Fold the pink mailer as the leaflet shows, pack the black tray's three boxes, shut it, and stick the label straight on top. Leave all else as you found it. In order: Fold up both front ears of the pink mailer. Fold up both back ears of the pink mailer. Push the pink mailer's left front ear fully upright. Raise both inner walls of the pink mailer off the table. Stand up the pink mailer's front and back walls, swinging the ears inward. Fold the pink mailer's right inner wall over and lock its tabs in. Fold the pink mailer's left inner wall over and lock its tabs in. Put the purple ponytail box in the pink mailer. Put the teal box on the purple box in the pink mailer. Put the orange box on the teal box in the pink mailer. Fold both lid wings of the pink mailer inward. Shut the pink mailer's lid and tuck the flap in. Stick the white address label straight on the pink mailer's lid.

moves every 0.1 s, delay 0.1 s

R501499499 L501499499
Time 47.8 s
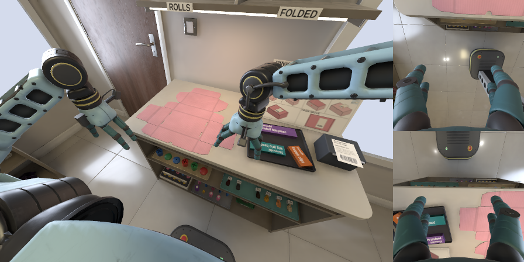C548 R532589315500600500407500538112t519434631i519566631m481566631r481434631e573503257 L429585323500600500592500462112t519566631i519434631m481434631r481566631e380563275 E522548

B501503500
B503509500
R499500499 B505519500
L498501500 B508529499
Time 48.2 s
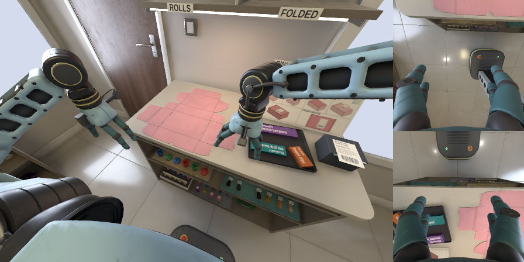C548 R532589315500600500407500538112t519434631i519566631m481566631r481434631e571503258 L429585323500600500592500462112t519566631i519434631m481434631r481566631e378563276 E522548

B511538499
B513545499
B515551499
B516555499
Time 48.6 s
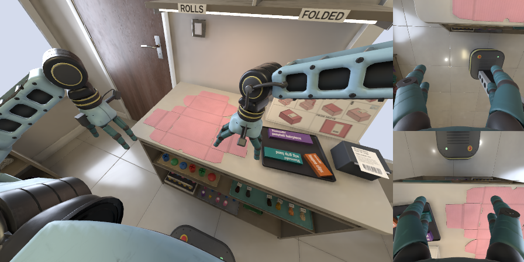C548 R532589315500600500407500538112t519434631i519566631m481566631r481434631e572503258 L429585323500600500592500462112t519566631i519434631m481434631r481566631e379563275 E522548

B517558499
B517560499
B517560499
B517558499
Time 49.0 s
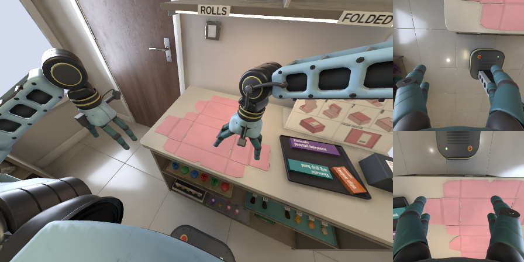C548 R532589315500600500407500538112t519434631i519566631m481566631r481434631e573503257 L429585323500600500592500462112t519566631i519434631m481434631r481566631e380563275 E522548

B516555498
B514550498
B512543499
B511536500
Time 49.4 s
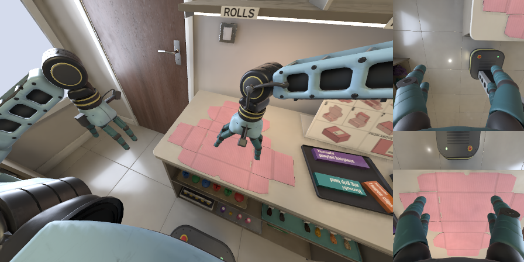C548 R532589314500600500407500538112t519434631i519566631m481566631r481434631e574503256 L430585322500600500592500462112t519566631i519434631m481434631r481566631e380563274 E522548

B508528500
B505519499
B503509500
hold
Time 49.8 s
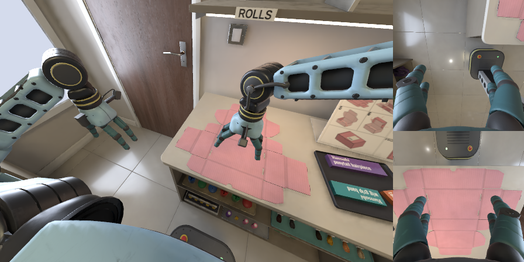C548 R533589314500600500407500538112t519434631i519566631m481566631r481434631e574503256 L430585322500600500592500462112t519566631i519434631m481434631r481566631e381563274 E522548

hold
hold
hold
hold
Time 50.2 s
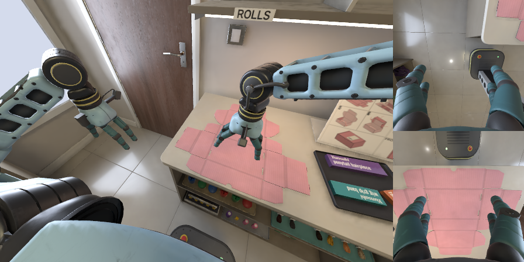C548 R532589315500600500407500538112t519434631i519566631m481566631r481434631e572503258 L429585323500600500592500462112t519566631i519434631m481434631r481566631e379563275 E522548

hold
hold
hold
E488496
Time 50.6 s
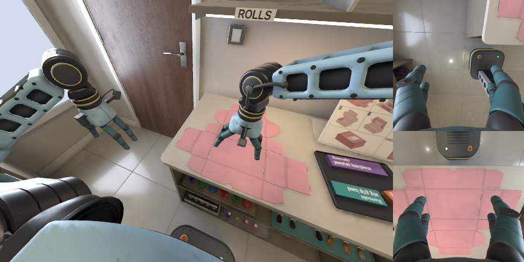C548 R532589315500600500407500538112t519434631i519566631m481566631r481434631e573503257 L429585323500600500592500462112t519566631i519434631m481434631r481566631e380563275 E522548

E463489
E435481
E419476
E426478
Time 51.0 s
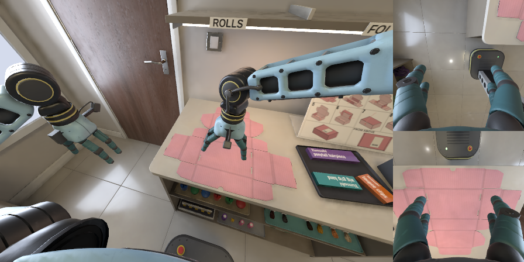C544 R514590319500600500402500517112t519434631i519566631m481566631r481434631e566504272 L411586305500600500598500482112t519566631i519434631m481434631r481566631e373564248 E510544

E451485
hold
hold
hold
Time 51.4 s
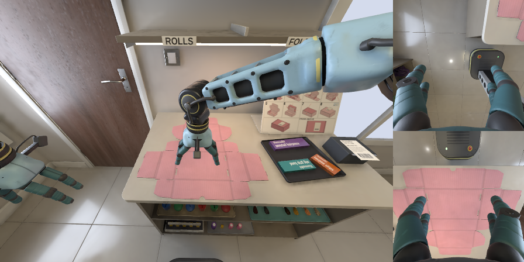C541 R499591320500600500400500501112t519434631i519566631m481566631r481434631e558505282 L400587289500600500600500499112t519566631i519434631m481434631r481566631e372565226 E500541

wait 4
L502500500500502499500
L505502502500506498500
L509504505501512496500e500503505
L515506508502519494500e500505507
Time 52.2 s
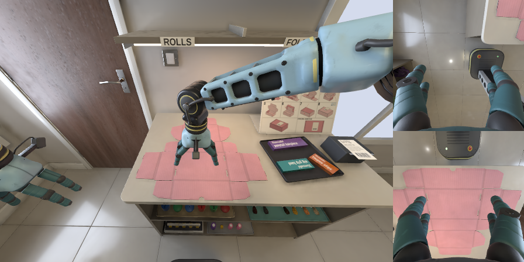C541 R498591320500600500400500500112t519434631i519566631m481566631r481434631e558505282 L401588289502600500600498496112t519566631i519434631m481434631r481566631e372565227 E500541

L520507511503527491500e500507510
L526509513504534489500e500507512
L531511515506541487500e500508513
L536511517509547486500e501508517
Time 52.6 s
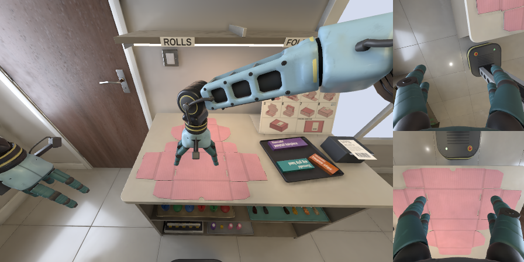C541 R498591320500600500400500500112t519434631i519566631m481566631r481434631e558505282 L407591293511599500593489466112t519566631i519434631m481434631r481566631e372567230 E500541

L541511518511551485500e500507518
L544510518514555484500e501507520
L546510518517558483500e501506520
L547509517520560483500e502505522
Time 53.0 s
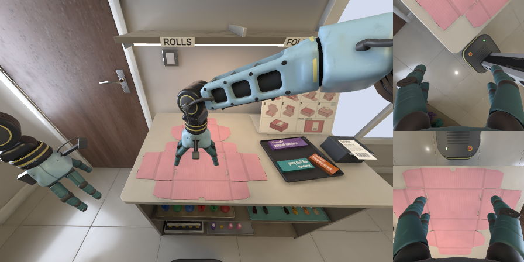C541 R498591320500600500400500500112t519434631i519566631m481566631r481434631e558505282 L421594299528596500557484419112t519566631i519434631m481434631r481566631e372569237 E500541

L547508516522560483500e502504523
L545507514525560483500e502500522
L543507513527558484500e502498521
L539508512529555484500e502496518
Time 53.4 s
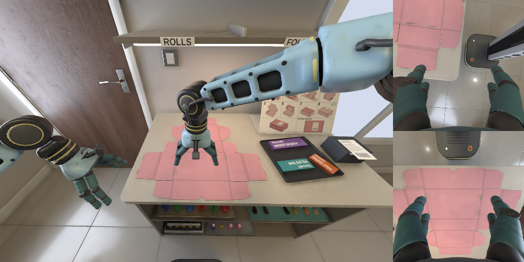C541 R498591320500600500400500500112t519434631i519566631m481566631r481434631e558505282 L436597304545589497491501400112t519566631i519434631m481434631r481566631e373569244 E500541

L535508511530552485500e502494517
L530508510530548486500e501491514
L525508510530544488500e500489512
L520509509529539489500e499488508
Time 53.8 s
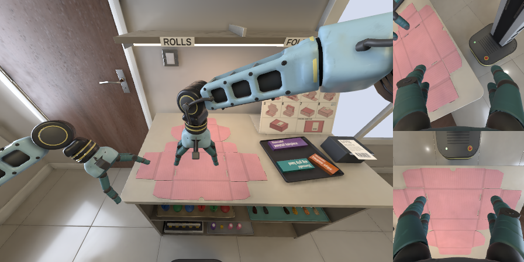C541 R498591320500600500400500500112t519434631i519566631m481566631r481434631e557505282 L447600308557582495441536427112t519566631i519434631m481434631r481566631e373567249 E500541

L516509509528534491500e500488508
L512508508526530492500e500490506
L509507508524525494500e500491505
L506507507522521495500e499493501
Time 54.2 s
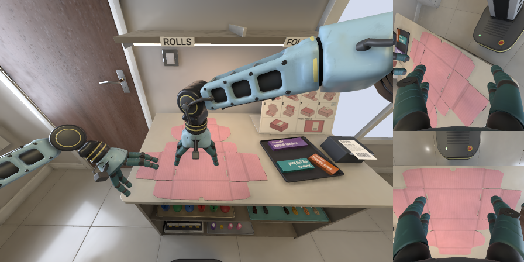C541 R498591320500600500400500500112t519434631i519566631m481566631r481434631e558505282 L452603311564577496426559469112t519566631i519434631m481434631r481566631e373563251 E500541

L503506506518517496500e499493501
L502505504514513497500
L502503502510509498500
L501502501507505499500
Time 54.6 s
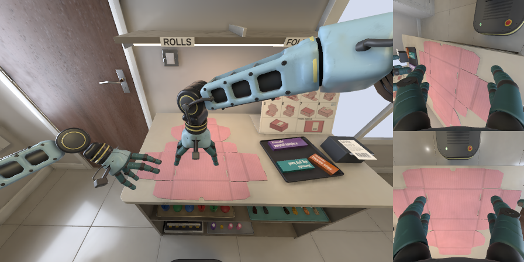C541 R498591320500600500400500500112t519434631i519566631m481566631r481434631e557505282 L453605313567575498426567495112t519566631i519434631m481434631r481566631e373562251 E500541

L501500500
hold
hold
hold
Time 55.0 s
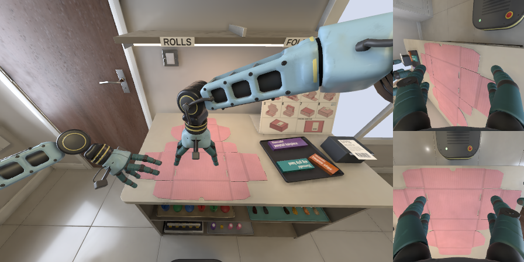C541 R498591320500600500400500500112t519434631i519566631m481566631r481434631e558505282 L453606313567574500426567501112t519566631i519434631m481434631r481566631e373561251 E500541

hold
hold
L502499498
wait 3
R523509497490492517500t500503500i500497500m500497500r500503500 L502505499t500497500i500504500m500504500r500496500
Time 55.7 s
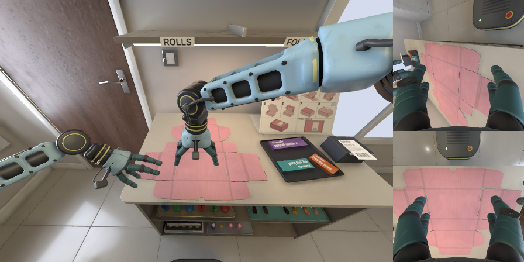C541 R498591320500600500400500500112t519434631i519566631m481566631r481434631e558505282 L454605313567574500426567501112t519566631i519434631m481434631r481566631e373561251 E500541

R546518495482486534500t500512500i500488500m500488500r500512500 L503510499t500488500i500512500m500512500r500488500
R567528493479484548500e633576508 L505515499t500488500i500512500m500512500r500488500
R577532492482489552500t500511500i500489500m500489500r500511500e632594487 L507516500t500489500i500511500m500511500r500489500
R579534490490498548500t500511499i500490499m500490499r500510499e615599462 L505517499t500489500i500511500m500511500r500489500
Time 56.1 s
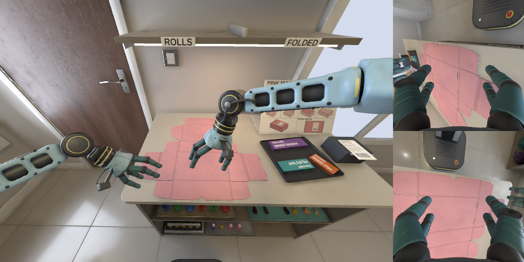C541 R514598318460589478410457490091t519447631i519554632m481554632r481446632e592524284 L454609313567574499426567501091t519553631i519446631m481446631r481554631e373563251 E500541

R578534488497507539500t500511500i500489500m500489500r500511500e593586439 L502517498500500501500t500489500i500511500m500511500r500489500
R576533486505514525500t500511500i500489500m500489500r500511500e571570425 L500518498t500489500i500511500m500511500r500489500
R574534486509517512500t500512500i500488500m500488500r500512500 L500518498t500489500i500511500m500511500r500489500
R567539488510517500500t500512500i500489500m500489500r500511500 L500518499t500489500i500511500m500511500r500489500
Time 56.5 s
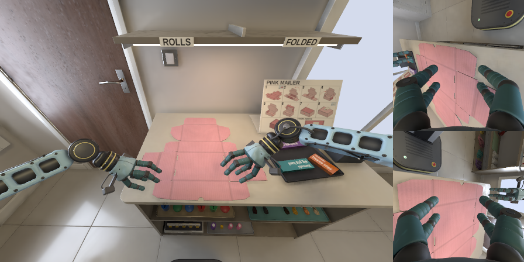C541 R538608314429569485431428497065t519461631i519542631m481542631r481458631e619549263 L455615313567575499425567501065t519540631i519458631m481458631r481541631e373564252 E500541

R556543490510515493500t500512500i500489500m500489500r500511500 L500517499t500489500i500511500m500511500r500489500
R537533494506510492500t500512500i500488500m500488500r500512500 L500512500t500488500i500512500m500512500r500488500
R519519497t500505500i500488500m500488500r500512500 Lt500495500i500512500m500512500r500488500
Rt500505500i500494500m500494500r500506500 L499502499t500494500i500506500m500506500r500494500
